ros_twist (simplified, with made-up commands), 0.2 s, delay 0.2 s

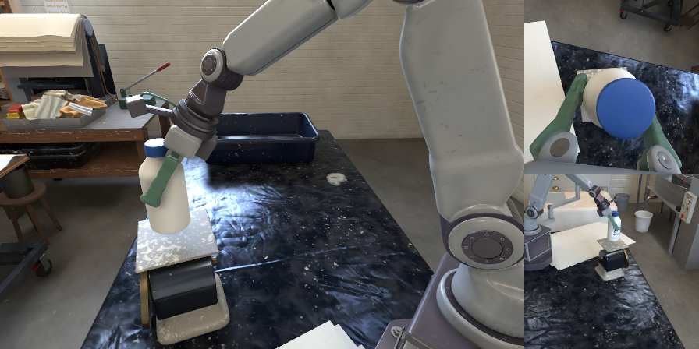R 471 195 326, 41 36 -84, 67 -74 1, 74. Camera 61 392 573, 59 -65 -48, -74 -67 0

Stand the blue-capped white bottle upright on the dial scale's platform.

twist: {linear: {x: -0.002, y: -0.007, z: -0.038}, angular: {x: 0.00, y: 0.00, z: 0.00}}
gripper: {position: 0.065}
